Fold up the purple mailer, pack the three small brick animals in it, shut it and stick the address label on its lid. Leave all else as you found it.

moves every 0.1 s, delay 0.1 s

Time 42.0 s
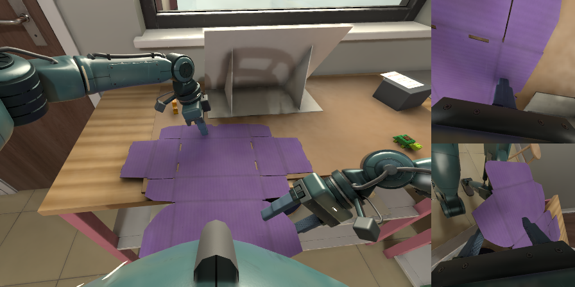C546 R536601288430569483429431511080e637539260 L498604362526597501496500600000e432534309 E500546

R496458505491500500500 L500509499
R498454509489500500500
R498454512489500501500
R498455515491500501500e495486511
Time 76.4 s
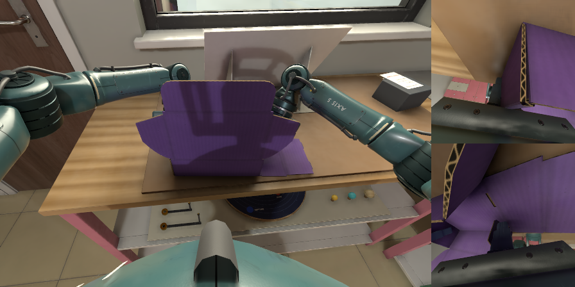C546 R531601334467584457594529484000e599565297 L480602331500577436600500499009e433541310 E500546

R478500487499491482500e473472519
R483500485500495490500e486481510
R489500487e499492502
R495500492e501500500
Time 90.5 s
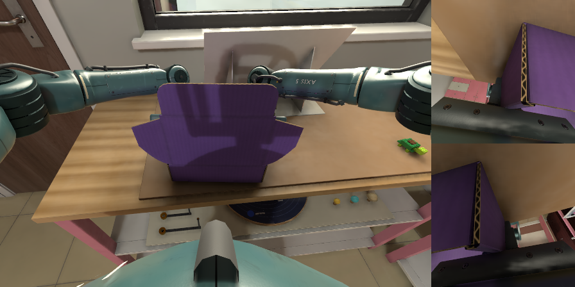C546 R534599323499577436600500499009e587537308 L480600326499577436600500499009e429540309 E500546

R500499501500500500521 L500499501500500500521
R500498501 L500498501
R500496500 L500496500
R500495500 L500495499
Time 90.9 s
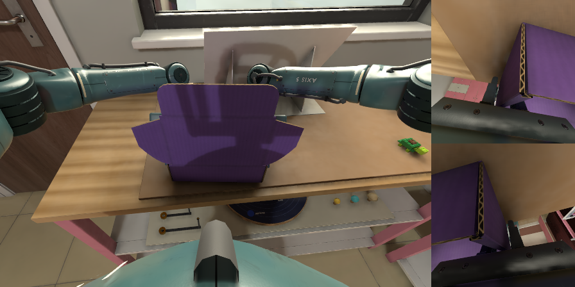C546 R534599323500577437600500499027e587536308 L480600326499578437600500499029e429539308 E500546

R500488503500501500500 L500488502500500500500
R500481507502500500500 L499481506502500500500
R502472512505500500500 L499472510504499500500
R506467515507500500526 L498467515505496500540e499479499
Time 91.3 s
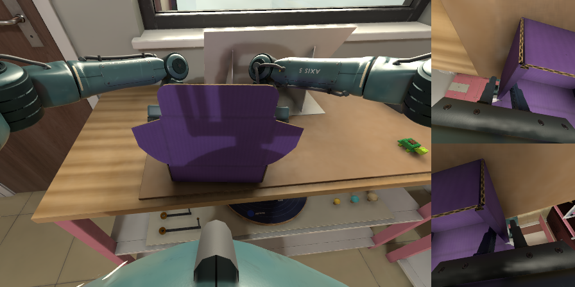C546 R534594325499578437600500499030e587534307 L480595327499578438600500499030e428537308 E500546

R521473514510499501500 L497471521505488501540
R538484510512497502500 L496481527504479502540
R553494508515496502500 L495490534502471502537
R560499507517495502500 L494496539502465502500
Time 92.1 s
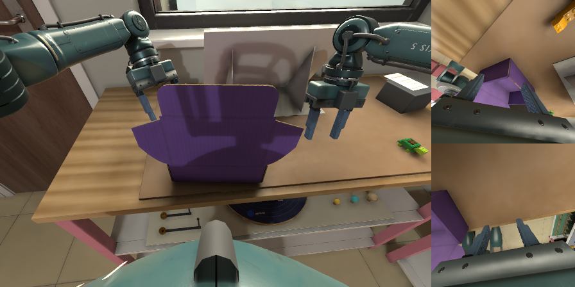C546 R573582334497597476599505510056e617524288 L475581356536585461569503572080e427530308 E500546

R563500507517495502500e533504455 L492499543502462502500
R563500506516495502500 L490499543502462502500
R563500506516495502500 L489499544502462503500
R562499507517495502500 L490500542502463503500
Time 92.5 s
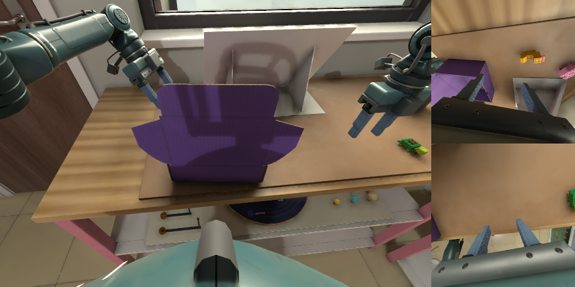C546 R601582337494600501598505519056e632527269 L470581375548587489518503598080e427531308 E500546

R562499506517495502500 L492508534502470502500e504500501
R561499506517495503500 L493516525502478501500
R562498506518495503500 L496520514501488501500
R560499506517495502500 L498519504
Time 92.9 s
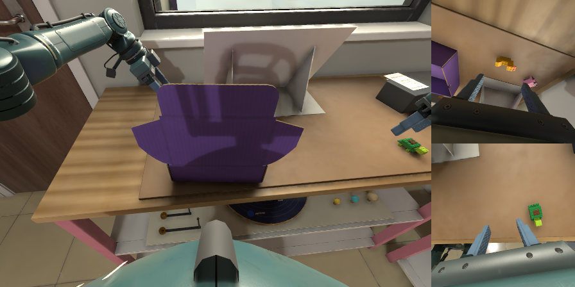C546 R628581341489596527596504527056e639533252 L467585388546588510478500597080e429531308 E500546

R549506505514496501500 L501511500
R536513504511497501500 L500504500
R520518502 L500501500
R506519501
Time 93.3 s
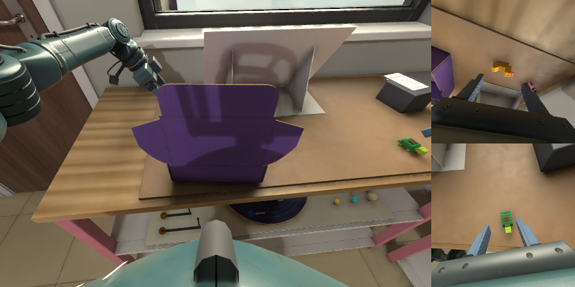C546 R647584343484589544594500533056e640536245 L467589389546588511477500597080e429534309 E500546

R499511501
R499504500
hold
hold
hold
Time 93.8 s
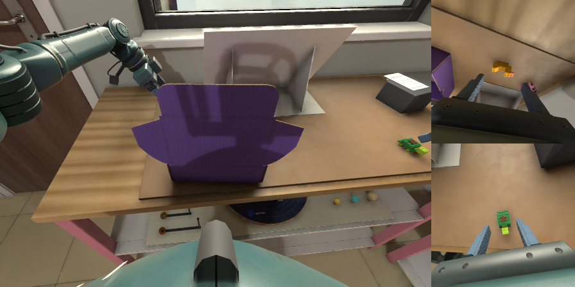C546 R648589343485589544594500533056e640537245 L467589388546588511477500597080e429534309 E500546

hold
R500500500501500500500 L500499500
hold
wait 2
L501505500
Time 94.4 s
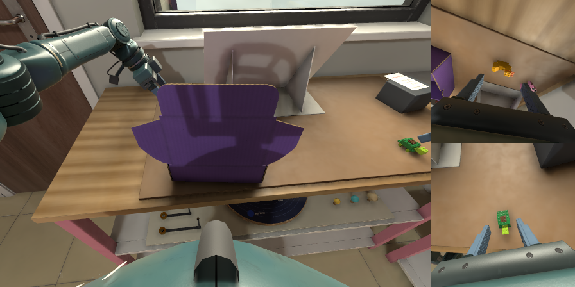C546 R648589343485588544594500533056e640537245 L467589388546588511477500597080e429534309 E500546

L503510500
L504515501500501500500
L505518501
L505521501500501500500
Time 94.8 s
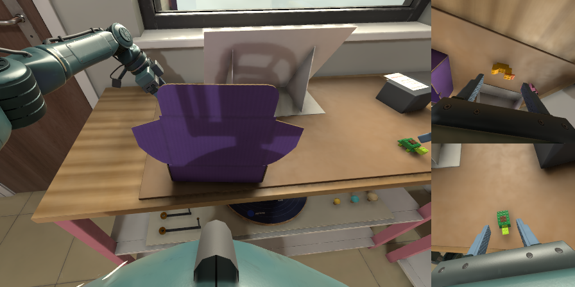C546 R648589343485588544594500533056e640537245 L468591388546588510477500597080e430536309 E500546

L505520501500502500500
L504517501
L503511501
L502506500
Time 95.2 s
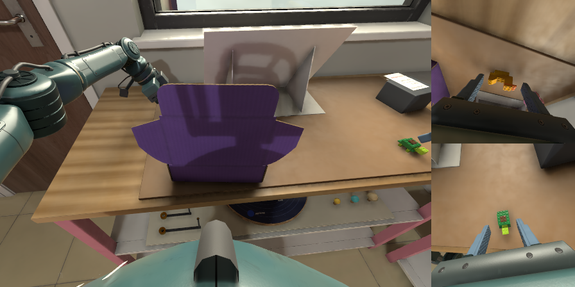C546 R648589343485588544594500533056e640537245 L470601389546588509480500598080e435542310 E500546

L500502500
hold
L500500500500500500460
L500500500500500500460
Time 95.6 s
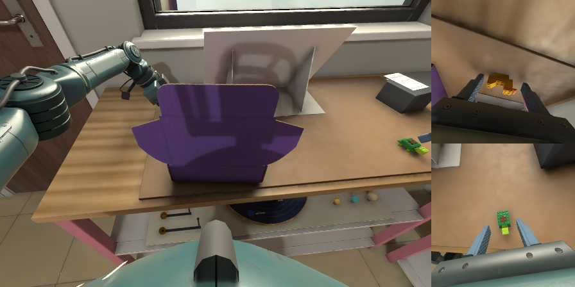C546 R648589343485588544594500533056e640537245 L470602389546588509480500598080e436543310 E500546

L500500500500500500460
L500500500500500500460
L500500500500500500460
L500500500500500500490
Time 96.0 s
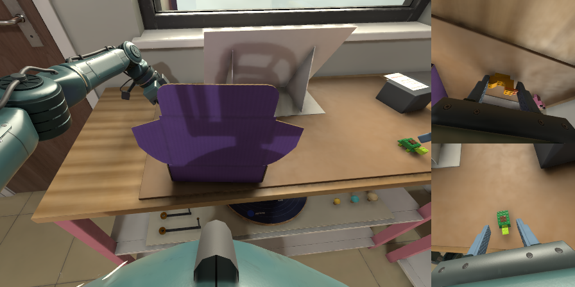C546 R648589343485588544594500533056e640537245 L470602389546588509480500598056e436543310 E500546

L500500500500500500490
L500500500500500500490
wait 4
L500489500
L501478499
Re501500500 L505469494500501500500e486477497
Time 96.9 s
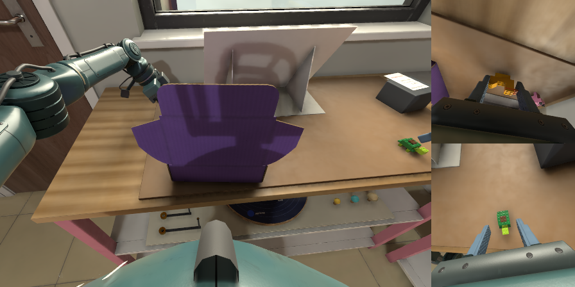C546 R648589343485588544594500533056e640537245 L470599389546588509480500598055e435542310 E500546

L512466487500502500500
L523474476500503500500
L534485466500504500500
L540490459499505500500e482481491
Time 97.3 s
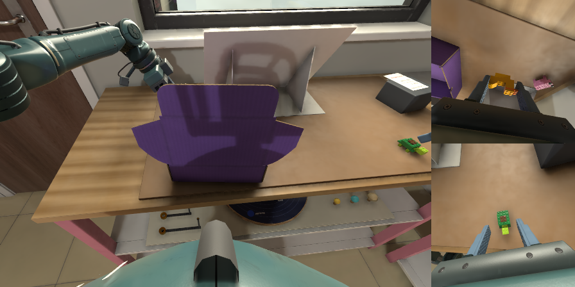C546 R648589343485588544594500533056e640537245 L478587381546588508483500599055e427532308 E500546

L543490455499506500500e491479494
L544491454499506500500
L544491455500506500500
L545490455500506500500
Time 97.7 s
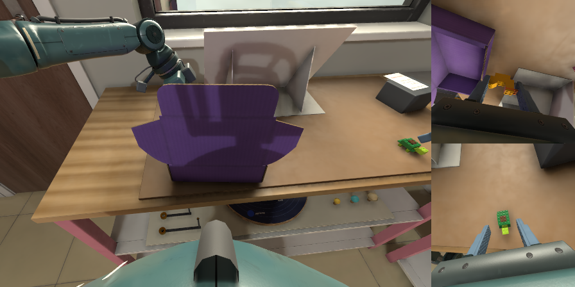C546 R648589343485588544594500533056e640537245 L497583363547588504491500600055e421523305 E500546

L545491455500506500500e511484500
L542495458499505500500e517485502
L537501462499505500500
L525521474
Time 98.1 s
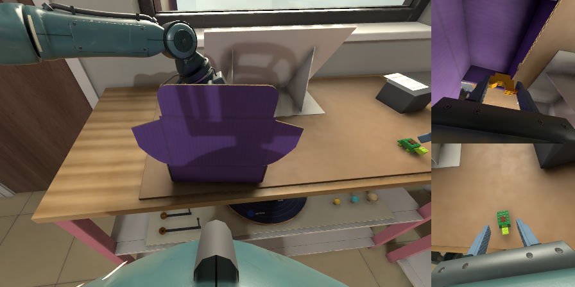C546 R648589343485588544594500533056e640537245 L516580344547588500499500600055e426517305 E500546

L513541488500502500500
L504547497e508520507
L501540500e506516505
L499527501
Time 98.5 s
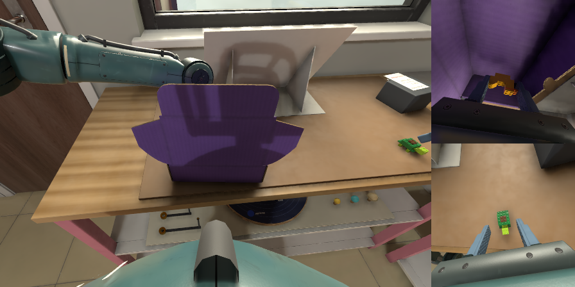C546 R648589343485588544594500533056e640537245 L521596338547588499502501600055e431522307 E500546

L499515501500499500513
L500507500
hold
hold
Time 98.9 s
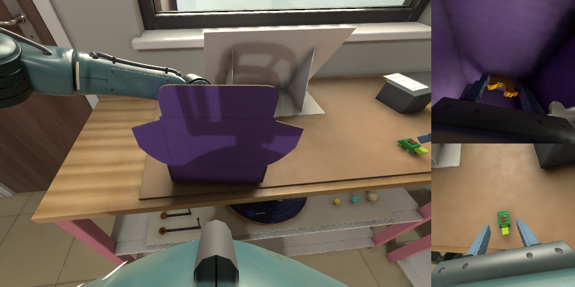C546 R648589343485588544594500533056e640537245 L521602338547588499501501600066e432526308 E500546

hold
hold
L500489500
L500478500
L500465500
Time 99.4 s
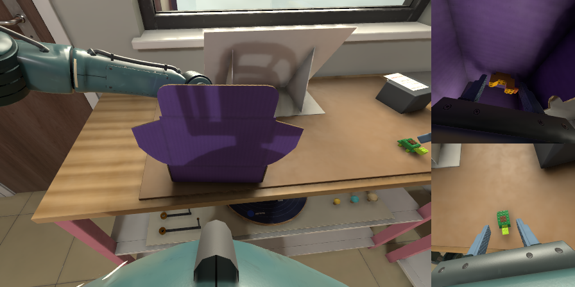C546 R648589343485588544594500533056e640537245 L521599338547588499501500600068e432525308 E500546

L499458500500500500504e496478494
L498458502498496500500e496477493
L495466505496491499500e494482493
L490479511492481498500
